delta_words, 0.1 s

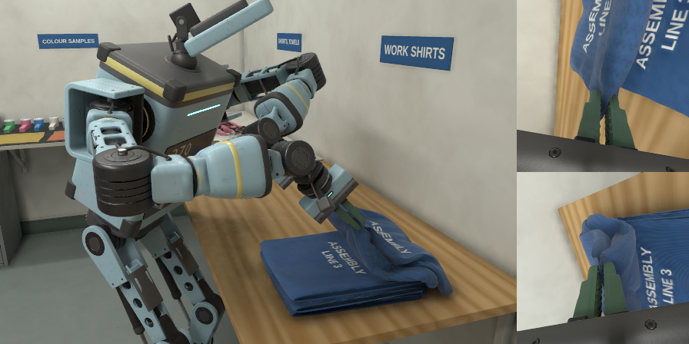R 204 386 867, 69 71 17, -69 71 -17, 5. L 144 393 1078, 67 72 15, -71 69 -16, 7. Base. Camera 588, 0 30 95, 100 1 0

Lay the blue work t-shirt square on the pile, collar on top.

R left 14 down 13 near 3 tipleft 2 close 5 L left 14 down 13 near 3 tipleft 2 close 2 B500500500
